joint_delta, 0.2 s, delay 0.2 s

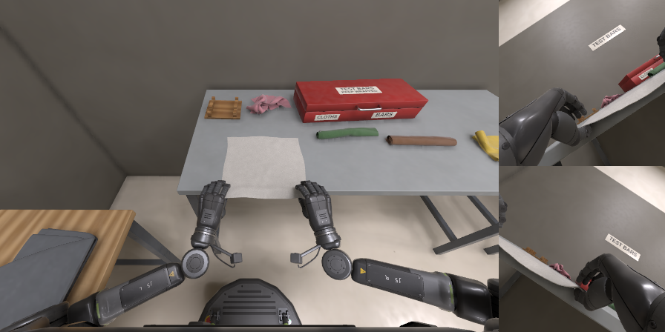R joints 19 54 -76 116 -83 -64 120, 408 -166 872, 87 19 -45, 44 9 89, 13, tips 16 35 123, 21 61 124, 4 65 125, -12 63 122, -28 64 109. L joints 7 36 -61 114 -86 -53 105, 409 77 872, 87 -19 -46, -45 9 -89, 21, tips 15 -30 124, 21 -65 125, 4 -67 125, -12 -65 121, -28 -67 109. Torso joints 310. Base. Head 0 49. Camera 81 -1 1397, 64 0 -77, 0 -100 0

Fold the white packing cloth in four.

R501506502512516506486498t500503499i500498500m500497500r500495499l501496500 L499501504510518504484496t500500500i501502500m500502499r500506500l500506500 B500500500
